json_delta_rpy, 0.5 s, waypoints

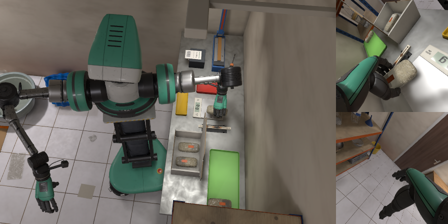R 454 -334 365, 0 0 -100, 100 0 0, 96, tips 15 -12 123, 21 106 124, 4 106 125, -13 107 122, -28 104 102. L -55 536 95, -1 19 -98, -92 39 8, 50, tips 15 -15 124, 21 -81 125, 4 -80 125, -12 -78 121, -28 -77 109. Base. Camera 805 138 1687, -48 5 -87, 10 99 0

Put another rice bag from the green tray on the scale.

{"right": {"position": {"x": -0.4, "y": -0.3, "z": -0.1}, "rotation": {"roll": -0.1, "pitch": 0.0, "yaw": 0.0}}, "left": {"position": {"x": -53.7, "y": -17.5, "z": -47.3}, "rotation": {"roll": -4.1, "pitch": -1.6, "yaw": 0.3}, "grip": 0.36, "thumb": {"thumb_x": -0.8, "thumb_y": -10.5, "thumb_z": -1.5}, "index": {"index_x": 0.0, "index_y": 5.6, "index_z": -0.3}, "middle": {"middle_x": 0.1, "middle_y": 3.6, "middle_z": -0.5}, "ring": {"ring_x": 0.1, "ring_y": 2.0, "ring_z": -0.3}, "little": {"little_x": 0.0, "little_y": 0.1, "little_z": 0.0}}, "base": {"forward": -0.1, "left": 0.1, "turn_left": 0.0}}
